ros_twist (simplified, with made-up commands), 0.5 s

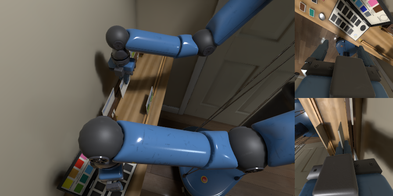R 584 -186 194, -3 -5 -100, 94 -34 -1, 7. L 609 188 252, 0 0 -100, 0 -100 0, 94. Base. Camera 547 301 758, -8 -56 -82, -99 10 3

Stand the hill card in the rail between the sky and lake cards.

right_twist: {linear: {x: 0.060, y: -0.036, z: -0.002}, angular: {x: -0.01, y: 0.00, z: 0.00}}
right_gripper: {position: 0.000}
left_twist: {linear: {x: 0.000, y: 0.000, z: 0.000}, angular: {x: 0.00, y: 0.00, z: 0.00}}
left_gripper: {position: 0.094}
cmd_vel: {linear: {x: 0.000, y: 0.000}, angular: {z: 0.000}}
